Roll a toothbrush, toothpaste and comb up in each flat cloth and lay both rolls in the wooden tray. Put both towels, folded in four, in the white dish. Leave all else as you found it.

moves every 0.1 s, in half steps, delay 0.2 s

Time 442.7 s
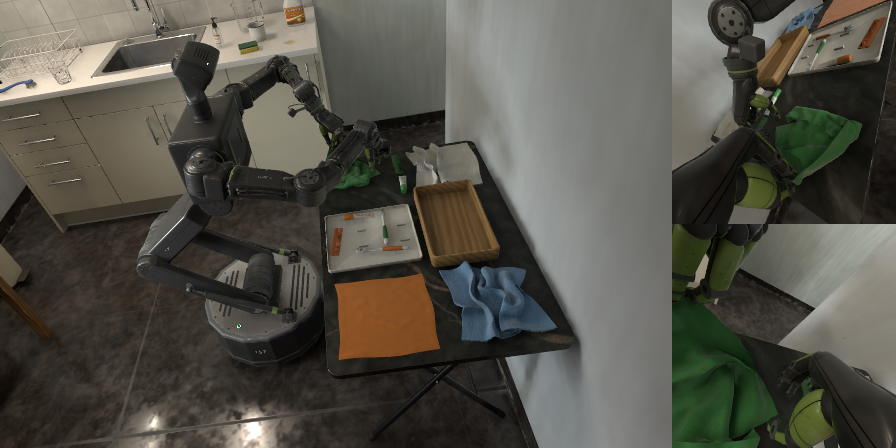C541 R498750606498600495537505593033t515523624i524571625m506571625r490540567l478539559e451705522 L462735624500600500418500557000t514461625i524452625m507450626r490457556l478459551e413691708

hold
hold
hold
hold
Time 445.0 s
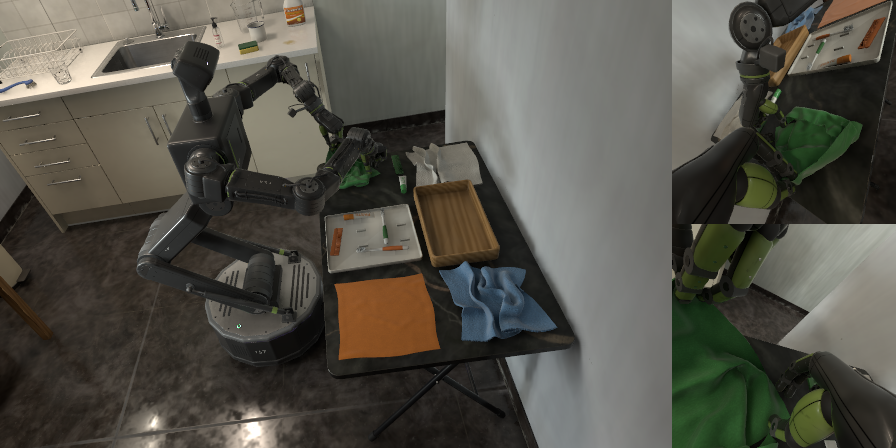C541 R495753607501600501540499591028t515526624i524569625m506569625r490540566l478539559e449707517 L462735624500600500418500557000t514461625i524452625m507450626r490457556l478459551e413691708

hold
Rt499497501
Ri500501500
Rt500503501i500494500m500494500
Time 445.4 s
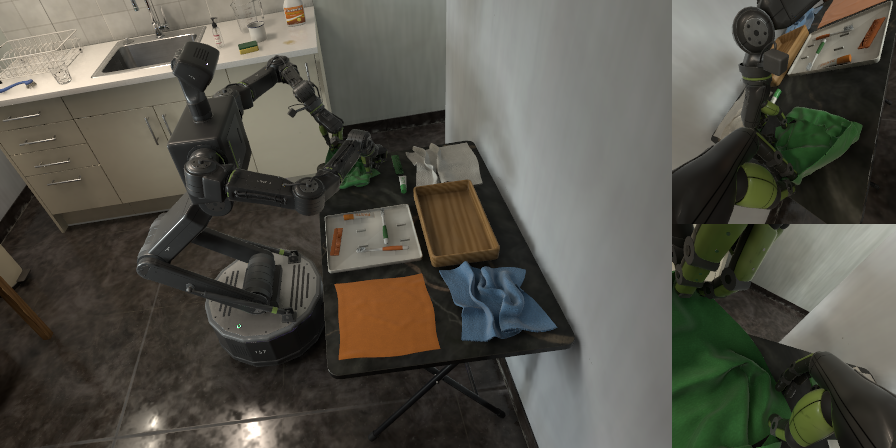C541 R495754607501600501540499591028t515525624i524569626m506569626r490540566l478539559e450707517 L462735623500600500418500557000t514461625i524452625m507450626r490457556l478459551e413691708

Rt500504500
Rt500505500i500494500m500494500
Rt500506500i500493500m500494500
Ri500494500m500494500
Rt500505500i500493500m500494500
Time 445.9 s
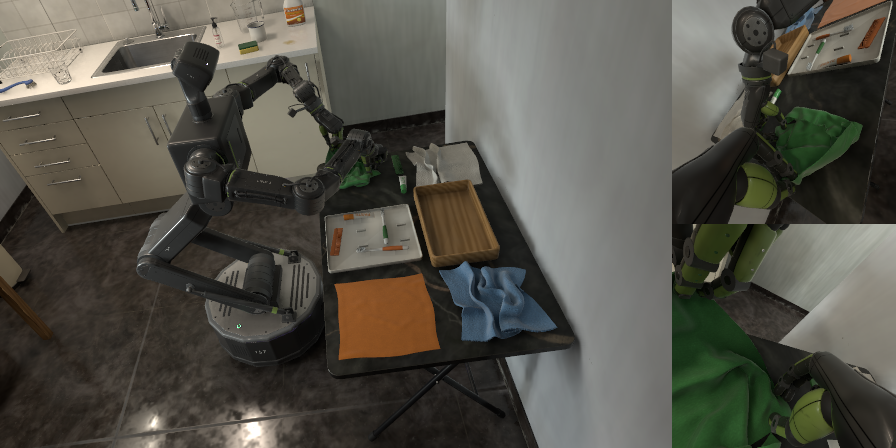C541 R495754607500600501540499591017t515530625i524562626m506562626r490540566l478539559e450707517 L462735623500600500418500557000t514461625i524452625m507450626r490457556l478459551e413691708

Rt500506499i500493499m500494499
Ri500493499m500494499
Rt500505500i500494500m500494500
Ri500495500m500495500
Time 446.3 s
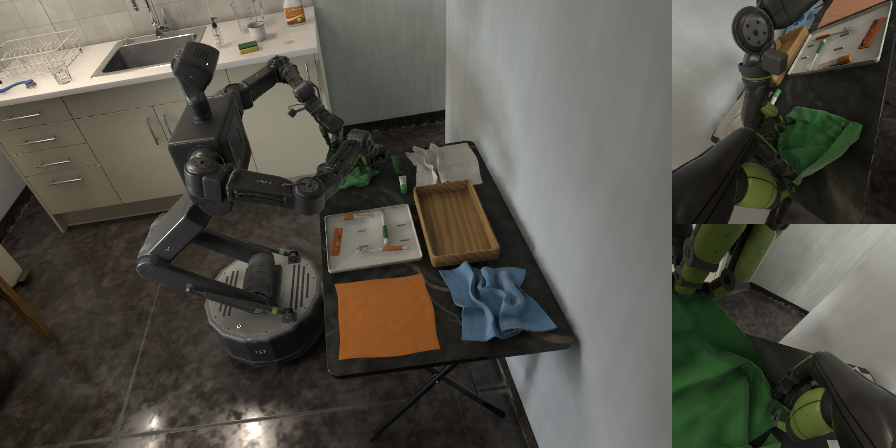C541 R495754607500600501540499591003t515536624i524553625m506554625r490540566l478539559e450707517 L462735623500600500418500557000t514461625i524452625m507450626r490457556l478459551e413691708

Rt500504500i500495499m500495500
Rt500506500m500495500
Rt500503499i499498499m500498499
Rt501510497i498495498m499494497
